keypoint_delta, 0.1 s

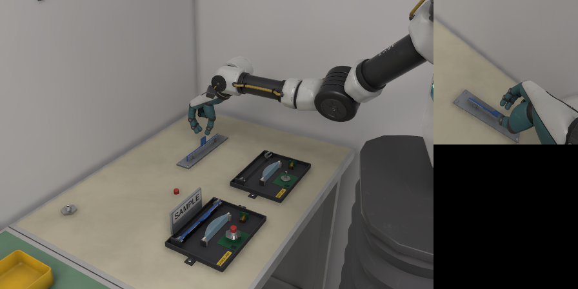R -49 602 1183, -1 100 0, -85 -1 53, 16, tips 15 31 124, 24 62 125, 7 62 125, -10 40 67, -21 39 59. Base. Camera 1477, -1 48 88, 100 1 0

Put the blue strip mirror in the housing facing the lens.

R499503501497500503505500498t500500500i500500500m500500500r500500499l500500500 B500500500
